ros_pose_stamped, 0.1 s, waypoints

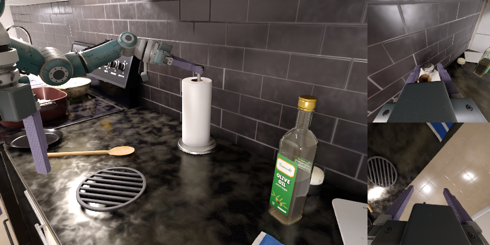R 294 23 231, 0 0 -100, 0 -100 0, 80. L 468 590 279, 92 20 -33, 21 -98 0, 45. Camera 555 -212 436, -15 91 -39, 99 16 0
right_pose: {position: {x: 0.2943, y: 0.0227, z: 0.2306}, orientation: {x: -1.000, y: 0.000, z: 0.000, w: 0.000}}
right_gripper: {position: 0.0800}
left_pose: {position: {x: 0.4681, y: 0.5901, z: 0.2792}, orientation: {x: -0.811, y: -0.085, z: -0.576, w: 0.061}}
left_gripper: {position: 0.0453}

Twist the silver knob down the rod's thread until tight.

right_pose: {position: {x: 0.2943, y: 0.0224, z: 0.2310}, orientation: {x: -1.000, y: 0.000, z: 0.000, w: 0.000}}
left_pose: {position: {x: 0.4677, y: 0.5910, z: 0.2800}, orientation: {x: -0.812, y: -0.082, z: -0.574, w: 0.062}}
left_gripper: {position: 0.0470}
